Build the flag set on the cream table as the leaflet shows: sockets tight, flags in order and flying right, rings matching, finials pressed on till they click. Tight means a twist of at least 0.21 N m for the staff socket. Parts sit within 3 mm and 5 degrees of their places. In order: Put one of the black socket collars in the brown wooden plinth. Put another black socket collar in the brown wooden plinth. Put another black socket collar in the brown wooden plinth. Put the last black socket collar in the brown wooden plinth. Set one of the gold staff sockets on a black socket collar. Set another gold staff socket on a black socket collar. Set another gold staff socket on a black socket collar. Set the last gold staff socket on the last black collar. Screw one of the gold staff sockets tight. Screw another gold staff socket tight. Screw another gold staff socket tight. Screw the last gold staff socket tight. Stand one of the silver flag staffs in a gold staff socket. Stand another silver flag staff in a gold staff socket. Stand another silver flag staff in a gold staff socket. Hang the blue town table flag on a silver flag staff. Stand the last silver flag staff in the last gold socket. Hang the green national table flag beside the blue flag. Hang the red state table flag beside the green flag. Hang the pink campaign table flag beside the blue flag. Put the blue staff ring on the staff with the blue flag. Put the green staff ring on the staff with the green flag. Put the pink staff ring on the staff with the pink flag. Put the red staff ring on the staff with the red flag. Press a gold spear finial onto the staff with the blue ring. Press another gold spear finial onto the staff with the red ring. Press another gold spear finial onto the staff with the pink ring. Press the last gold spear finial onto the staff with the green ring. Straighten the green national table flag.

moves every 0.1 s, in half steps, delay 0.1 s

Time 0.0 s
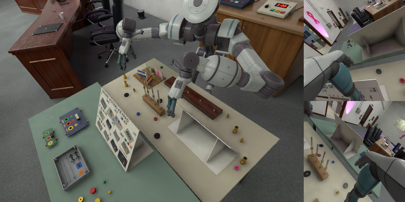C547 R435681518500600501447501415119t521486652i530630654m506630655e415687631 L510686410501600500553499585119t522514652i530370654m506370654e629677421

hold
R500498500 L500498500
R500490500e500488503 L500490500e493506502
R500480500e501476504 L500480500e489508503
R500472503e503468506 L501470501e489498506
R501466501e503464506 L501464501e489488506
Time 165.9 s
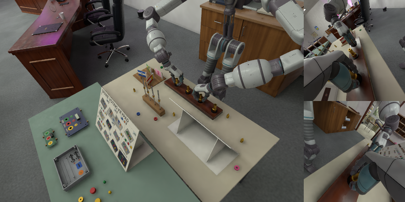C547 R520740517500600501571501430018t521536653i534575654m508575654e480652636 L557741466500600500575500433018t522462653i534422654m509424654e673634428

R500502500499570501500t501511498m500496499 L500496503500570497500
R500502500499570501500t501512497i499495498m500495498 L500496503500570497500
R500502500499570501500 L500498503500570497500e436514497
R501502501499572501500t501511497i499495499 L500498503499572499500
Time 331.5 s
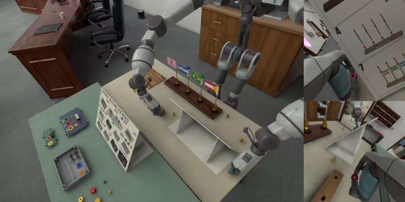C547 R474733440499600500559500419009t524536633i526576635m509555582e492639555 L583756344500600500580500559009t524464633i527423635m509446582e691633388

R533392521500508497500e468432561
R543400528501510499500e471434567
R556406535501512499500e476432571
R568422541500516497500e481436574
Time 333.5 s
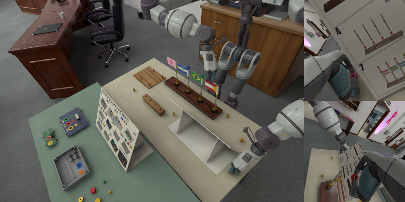C547 R564678445501600500490500401009t524536633i526576635m509555582e484608556 L583756343500600500580500559010t525464633i527423635m509445581e691632388

R529512484500506500500 Lt500496499i500504499
R511510494
hold
R499500501499500501500
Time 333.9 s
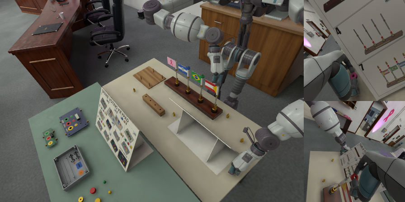C547 R570680441501600500486500401009t524536633i526576635m509555582e488611546 L583756344500600500580500559010t525464633i526423635m509445581e691632388

hold
hold
R511508500499500501500
R523516500497500500500
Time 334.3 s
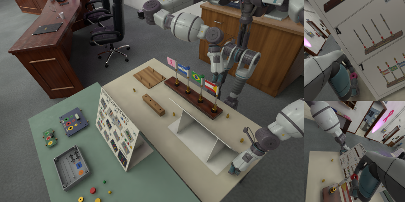C547 R570680441500600499485499401009t524536633i526576635m509555582e488611546 L583756344500600500580500559010t525464633i526423635m509445581e691632388

R524520498497500500500
R515520496497500500500
R504518496
R497514494e501504499
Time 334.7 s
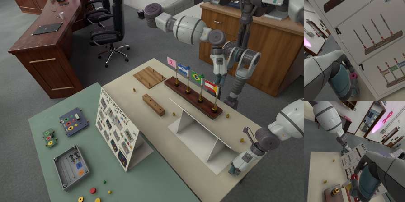C547 R574684441500600497485497401009t524536633i526576635m509555582e489616543 L584756344500600500580500559010t525464633i526423635m509445581e691632388

R497510497e501500499
R500508500e500504500
R501506501e500504500
hold
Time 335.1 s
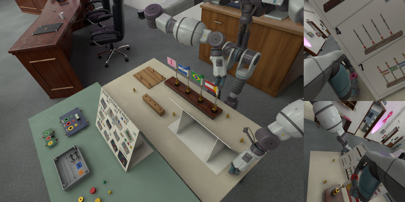C547 R574686440500600497485497401009t524536633i526576635m509555582e490617543 L583756344500600500580500559010t525464633i526423635m509445581e691632388

hold
hold
hold
hold
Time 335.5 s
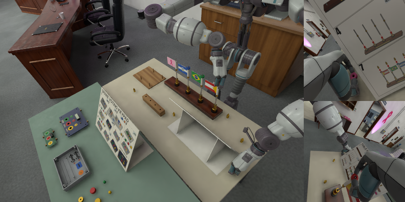C547 R574686440500600497485497401009t524536633i526576635m509555582e490617543 L583756344500600500580500559010t525464633i526423635m509445581e691632388

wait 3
Rt501502499m500501499
hold
hold
R501510499
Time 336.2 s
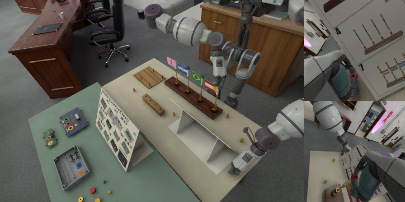C547 R574686440500600497485497401009t525536633i526576635m509556581e490617543 L583756344500600500580500559010t525464633i526423635m509445581e691632388

R503518497
R501522499
R500518497
R500510500
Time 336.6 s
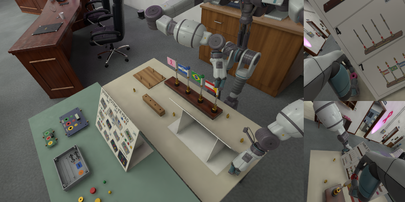C547 R574690440500600497485497401009t525536633i526576635m509556581e490619543 L583756344500600500580500559010t525464633i526423635m509445581e691632388

R500504500
hold
hold
Rt500502500 L500496500
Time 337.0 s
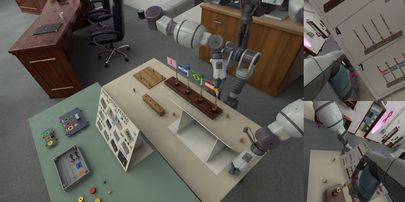C547 R574690440500600497485497401009t525536633i526576635m509556581e490620543 L584756344500600500580500559010t525464633i526423635m509445581e691632388

Rt500501500i500499500 L500490500
Rt500499500i500501500 L499478499
L499466499
Rt500499500i500501500 L499438499
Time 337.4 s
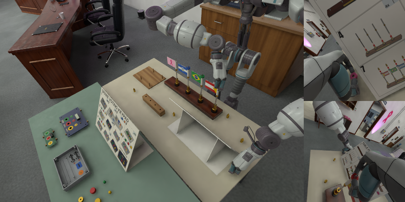C547 R574690440500600497485497401010t525536633i526577635m509556581e490620543 L583753344500600500580500559010t525464633i526423635m509445581e692631388

Rt500498500i500501500 L500414500
Rt500496500i500503500 L501396499
R501496501t500492502i499508500m500499504 L501390501
R500486500t500495501m500499507 L501388501
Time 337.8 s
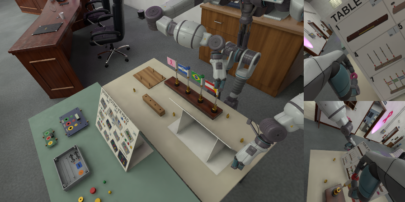C547 R574691440500600497485497401015t525532633i526580635m509556581e490620543 L583734343500600499580501560010t525464633i526423635m509445581e699623387

R497472500t499499500m500500507 L501388501e531450502
R490460504t500503499m500500507 L500388500
R477456509e488460519 L499386501
R447466518m500500503e477462547 L496396513
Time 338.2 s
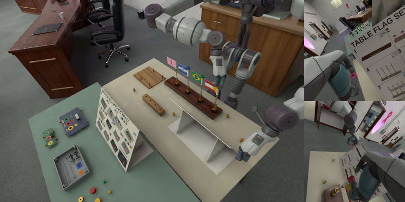C547 R573684441500600497485497401020t524530633i525586636m509555590e490617544 L583710343500600499580501560010t525464633i526423635m509445581e706613388

R417476528m500500502e471466578 L489404526501502499500
R399490535e472474598 L480432553501506499500
R393496536e477476601 L469452578501508499500
R392506537501500499500 L463476595501510499500
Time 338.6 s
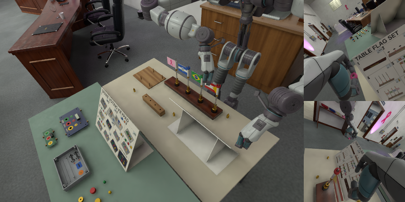C547 R555680446500600497485497401019t525531633i525586636m509554593e484609558 L581693351500600499582500558010t525464633i526423635m509445581e711608389

R392508534503500500500 L460486601500510500500
R393512533 L460492604501510499500
R394514534e496484582 L460490604503510500500
R393516536e498482576 L460488604503510500500
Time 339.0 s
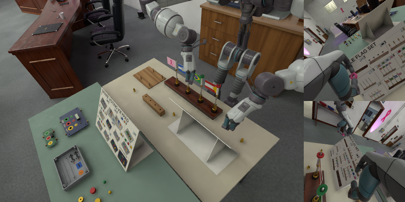C547 R532682454500600498486498401019t525531633i525586636m509554593e481607578 L572690373501600500586500552010t525464633i526423635m509445581e708609388

R393516536e501484571 L461488607500508500500
R393518536501500499500 L461490607500508500500e455510487
R393516536 L459490605500510500500e447510485
R394518534 L459490602501510499500e442514485
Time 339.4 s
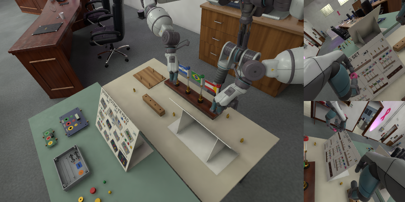C547 R510685461500600498486499401019t525531633i525586636m509554593e481603593 L564687395500600499589500546010t525464633i526423635m509445581e701611386

R396522535 L459492605501510499500e438520487
R394518534501500501500 L459490605500510500500e432520487
R396518535 L461490607501510499500e425520488
R396524535 L462492605501510499500e419522491
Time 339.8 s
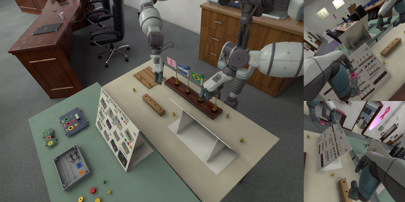C547 R487689468500600499486499401019t525531633i525586636m509554593e482601603 L555685417500600499592500540010t525464633i526423635m509445581e687615383

R396518533 L459486605500510500500e415520493
R406520531503502500500 L460490604500510500500e408522497
R418522529 L461492607501510499500e402524500
R437512519500500500500 L459488605503510500500e397522506
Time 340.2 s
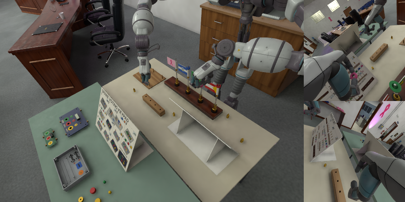C547 R466694476500600500485501401019t525531633i525586636m509554593e483602607 L547683440501600499594500533010t525464633i526423635m509445581e669620382

R455508515 L460488604500510500500e393520510
R477506509 L462490605500510500500e390520516
R492500503 L461488607500510500500e389518523
L459490605500510500500e387518530
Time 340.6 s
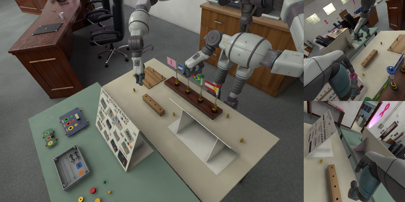C547 R458696478500600500485500401019t525531633i525586636m509554593e483603608 L538680462500600500597500526010t525464633i526423635m509445581e646624383

L460490604500510500500e387516536
L462490605500510500500e387516541
L461488607501510501500e389512548
L459488605501510501500e392510554
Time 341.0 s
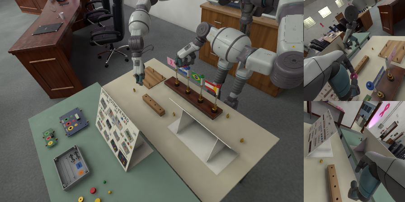C547 R458696478500600500485500401019t525531633i525586636m509554593e483603608 L530678484501600500598499519010t525464633i526423635m509445581e622627391

L462490602500510500500e396508558
R500500500 L466500595500508500500e409512559
L469510581500506500500e429514553
L480520553501504501500e460518536
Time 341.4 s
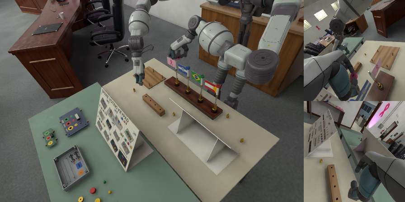C547 R458696478500600500485500401019t525531633i525586636m509554593e483603608 L522677505501600500599499513010t525464633i526423635m509445581e600629403

L492524526501504501500
L500516506
L501504499
hold
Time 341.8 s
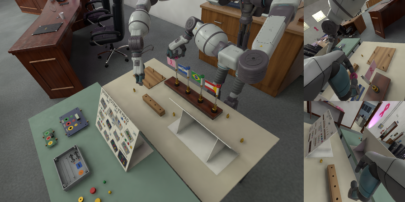C547 R458696478500600500485500401019t525531633i525586636m509554593e483603608 L520680510500600500599500511010t525464633i526423635m509445581e595633408

hold
hold
hold
L499502507499500501500
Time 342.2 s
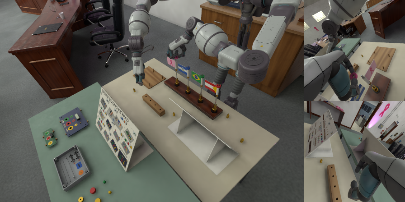C547 R458696478500600500485500401019t525531633i525586636m509554593e483603608 L520681510500600500599500511010t525464633i526423635m509445581e595633408

L499506516500500503500
L499512524500500506500
L498516528500498506500
L496516521500500506500
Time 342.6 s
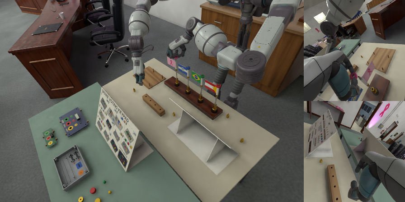C547 R458696478500600500485500401019t525531633i525586636m509554593e483603608 L519682514498600500599502511010t525464633i526423635m509445581e593634410

L494512509500500503500
L494510497
L496512496
L497512497
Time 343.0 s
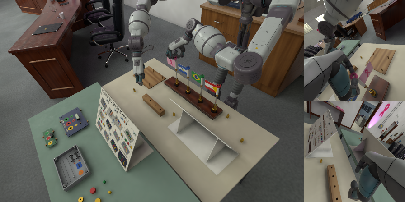C547 R458696478500600500485500401019t525531633i525586636m509554593e483603608 L518685516496600500599504511010t525464633i526423635m509445581e592637412

L501510501
L501506501
hold
hold
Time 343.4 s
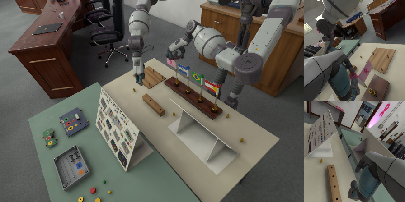C547 R458696478500600500485500401019t525531633i525586636m509554593e483603608 L518687516496600500599504511010t525464634i526423635m509445581e593638412

hold
L501508499
L501518499e503502497
L501522499
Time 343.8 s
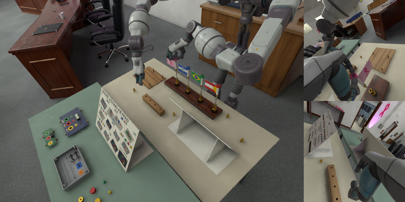C547 R458696478500600500485500401019t525531633i525586636m509554593e483603608 L518688516496600500599504511010t525464634i526423635m509445581e593639412

L500516497
L500508500
L500504500
hold
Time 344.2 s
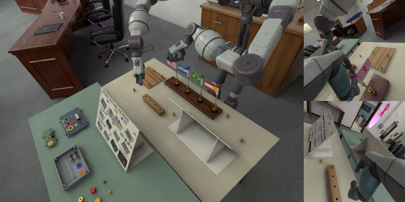C547 R458696478500600500485500401019t525531633i525586636m509554593e483603608 L518691515496600500599504511010t525464633i526423635m509445581e594640412

hold
hold
Rt500497505i500504506m499500505
Rt500485515i501518516m498502524
Rt501470520i503533518m498527550
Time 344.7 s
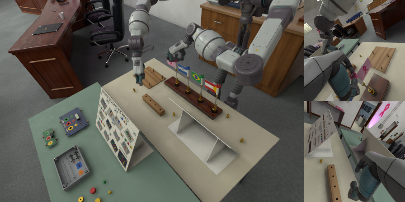C547 R458696478500600500485500401022t525529637i525590640m508554597e483603608 L518691515496600500599504511010t525464633i526423635m509445581e594640412

Rt500463513i504532510m501567552 Lt500496498
Rt498472503i507521501m502563532
Rt496486498i506509499m502537508
Ri504504499m501519499
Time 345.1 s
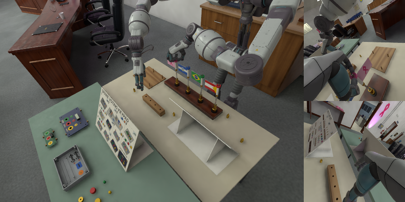C547 R458696478500600500485500401113t524489653i531627654m509617655e483603608 L518691515496600500599504511010t524464633i526423635m509445581e594640412

Rm500511499
hold
R499502501t500501500i500498500m500497500 Lt500498499i500503499
R493508510500498500500t500504501i500494501m500492500 Lt500499500i500501500
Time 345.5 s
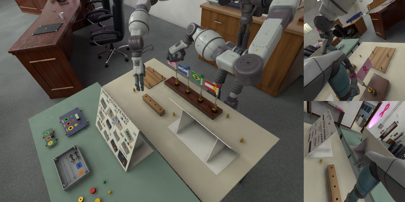C547 R458696478500600500485500401119t521487652i534630654m509630654e483603608 L518691515496600500599504511009t524464633i526423635m509445581e594640412

R483518520500496500500t500507501i500492500m500489500 Lt500501500i500499500
R469534537500492500500t500509501i500491500m500489500
R456548554500490500500t500511500i500490500m500489500 Lt500501500
R447560566500488500500t500511500i500490500m500489500 Lt500501500i500499500
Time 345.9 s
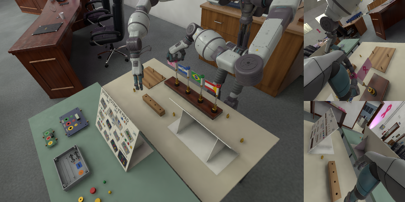C547 R454701484500600500489500401101t522496653i533618654m509616654e484606610 L519691515496600500599504511011t524465633i526422635m509445581e594640412

R443566570500486500500t500510500i500490500m500490500 Lt500504500i499497499
R442570572500486500500t500510500i500490500m500490500e512544520 Lt500507501i499492500m500501504
R442570572500486500500t500511500i500490500m500490500e510544513 L500496500t500505500i499494500m500501507
R442570569500486500500t500511500i500489500m500489500e510548507 L500484500t500501500m500501508
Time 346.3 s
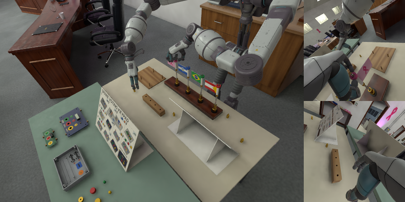C547 R441715499500600500499500400074t522510653i533605654m509603654e486615616 L518691515496600500599504511019t524471633i525416635m509445583e594640412

R444572569500488500500t500510500i500489500m500489500e511550500 L501470499t500498500m500500507
R449570562500488500500t500510500i500489500m500489500e510548493 L504452490
R454562553499490501500t500509500i500490500m500489500e507544487 L512438476m500500503
R472556540501494501500t500509500i500490500m500495500 L529444450
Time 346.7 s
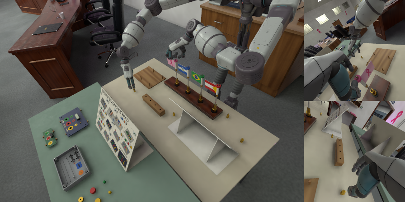C547 R430729513500600500509500400046t521523653i533590654m509589654e488625616 L519683514496600500599504511019t524470633i525414635m509446592e593636410

R483536520501496501500t500510500i500495500m500496500 L540452422e568460438
R494514503t500504500i500496500m500497500 L551468404500500497500e594462429
R501506501m500497500 L552482397e609470431
Rt500501500i500499500m500499500 L552492397e618476436
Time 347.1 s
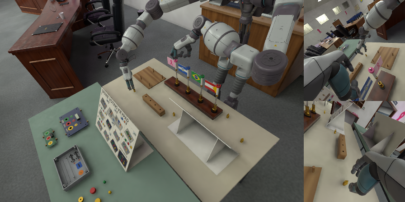C547 R427736517500600500511500401031t522531653i533583655m509582654e489631613 L528674497496600500599504511019t524469633i525414635m509446593e606629399

Rt500501500 L552498400e624476442
Rt500504499i500498500m500499500 L552502400500500497500e629478450
Rt500502500i500499500 L551504399e632476458
Rt500502500 L551504399e634474468
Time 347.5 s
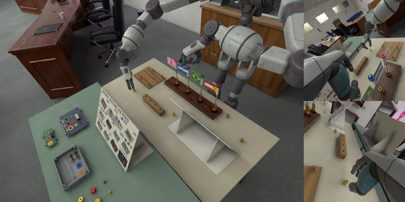C547 R426736517500600500511500401027t522533653i533581655m509581654e489631614 L539674476497600500599503511019t524469633i525414635m509446593e633624386

Rt500505499i500498499m500498499 L554510399500500497500e634474477
Rt500501500i500499500m501500500 L551512399e633474484
Ri500501500m500501500 L552516400e630474492
Rm500501501 L551520402e624476501
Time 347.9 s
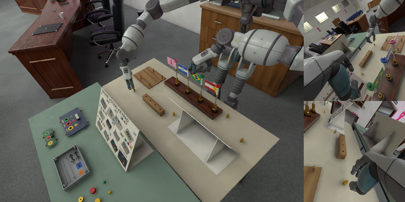C547 R427736517500600500511500401024t522536653i533580654m509580654e489631614 L550676455498600500599502511019t524469633i525414635m509446593e661618381

L549524400e619476510
L548532402500500497500
L547544409
L538560423
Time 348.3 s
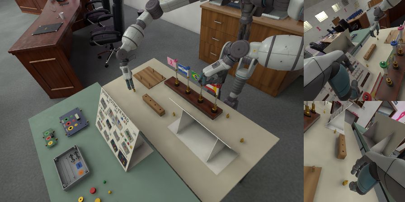C547 R427736517500600500511500401026t522535653i533581654m509581655e489631614 L561682434500600500599500511019t524469633i525414635m509446593e687613383

L529566442
L516558466
L507540484
L500520497
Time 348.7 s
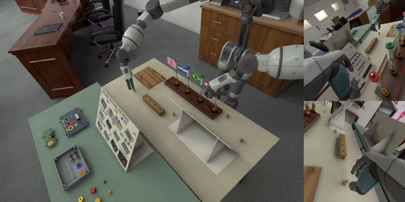C547 R427736517500600500511500401026t522535653i533581654m509581655e489631614 L566694424500600500599500511019t524469633i525414635m509446593e698614385

hold
hold
hold
R510512504
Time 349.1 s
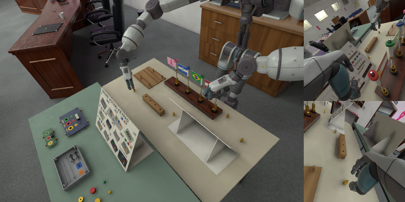C547 R426736517500600500511500401026t522535653i533581654m509581655e489631614 L566696423500600500599500511019t524469633i525414635m509446593e698615386

R517526508
R516542510
R509548506 L500500500
R504548501
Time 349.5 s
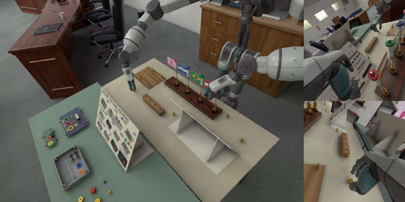C547 R429742519500600500511500401026t522535653i533581654m509581655e490633614 L566696423500600500599500511019t524469633i525414635m509446593e698615385

R501540499
R500522497
hold
hold
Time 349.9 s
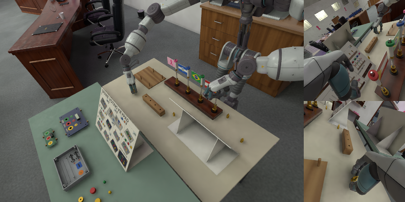C547 R429749518500600500511500401026t522535653i533581654m509581655e491639612 L566696423500600500599500511019t524469633i525414635m509446593e698615385

Rt500501500i500499500m500498500
Rt500505500i500496500m500495500
Rm500494500
Rt500504500i500496500m500494500
